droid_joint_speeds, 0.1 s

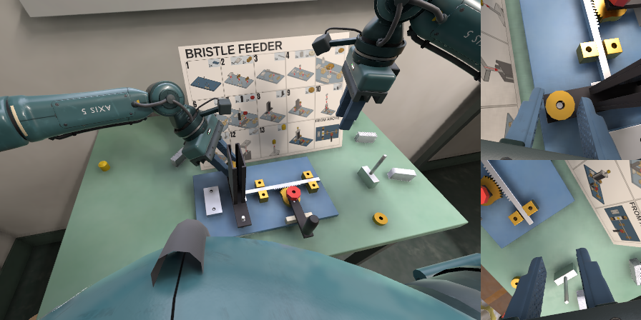R joints 81 65 -64 114 -86 108 -21, 400 -300 981, 0 0 -100, 94 -34 0, 32. L joints 86 21 -99 90 -66 56 -54, 423 -58 861, -21 -53 -82, -92 38 -1, 35. Torso joints 334. Base. Head -12 50. Camera 105 -16 1258, 63 -13 -77, -21 -98 0

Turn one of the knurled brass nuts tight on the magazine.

[0.00, 0.00, 0.00, 0.00, 0.00, 0.00, 0.00, 0.71, 0.35, 0.11, -0.45, 0.58, -0.82, -0.78, 1.94, 0.68, 0.000, 0.000, 0.000, 0.00, 0.00, 0.00]
